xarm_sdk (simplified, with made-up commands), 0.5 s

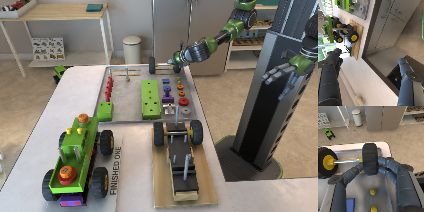R 294 -377 988, -45 -62 -64, -81 58 1, 26, tips 0 -22 144, 12 21 146, -12 21 146. L 297 141 1100, 65 -24 -72, -68 25 -69, 126, tips 0 75 145, 12 -74 147, -12 -74 147. Base. Camera 1054 405 1567, -49 -61 -63, -78 63 0
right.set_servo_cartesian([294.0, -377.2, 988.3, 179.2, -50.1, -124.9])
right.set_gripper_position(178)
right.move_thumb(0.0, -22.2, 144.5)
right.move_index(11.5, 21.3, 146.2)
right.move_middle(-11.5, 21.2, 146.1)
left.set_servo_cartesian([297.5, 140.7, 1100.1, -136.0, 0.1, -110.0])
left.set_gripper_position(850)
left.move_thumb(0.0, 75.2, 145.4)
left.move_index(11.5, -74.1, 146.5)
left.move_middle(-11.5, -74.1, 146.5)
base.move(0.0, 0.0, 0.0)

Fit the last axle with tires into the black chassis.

right.set_servo_cartesian([294.3, -377.2, 1018.8, 179.1, -50.1, -125.4])
right.set_gripper_position(77)
right.move_thumb(0.0, 2.8, 133.9)
right.move_index(11.5, 0.3, 138.2)
right.move_middle(-11.5, 2.4, 139.3)
left.set_servo_cartesian([297.3, 140.7, 1100.2, -136.0, 0.1, -110.0])
base.move(0.0, 0.2, 0.0)
